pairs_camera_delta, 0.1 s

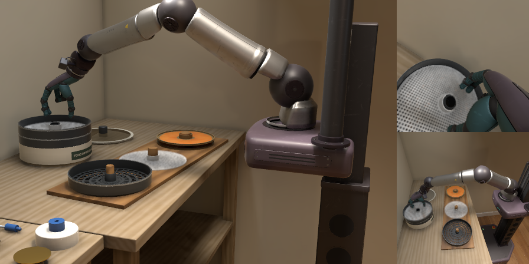R -434 -60 1646, -2 97 26, -93 -11 35, 71, tips 15 4 125, 24 89 125, 6 90 125, -10 41 62, -21 39 56. Base. Camera 1344, 2 -97 -24

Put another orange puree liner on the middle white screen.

position x=+55 y=-13 z=+20 rotation rx=-0.5 ry=+3.4 rz=+0.7 grip=+1 thumb thumb_x=+0 thumb_y=+0 thumb_z=+0 index index_x=+0 index_y=+1 index_z=+0 middle middle_x=+0 middle_y=+0 middle_z=+0 ring ring_x=+0 ring_y=+0 ring_z=+2 little little_x=+0 little_y=+0 little_z=+2 | base forward=+0 left=+0 turn_left=+0.0
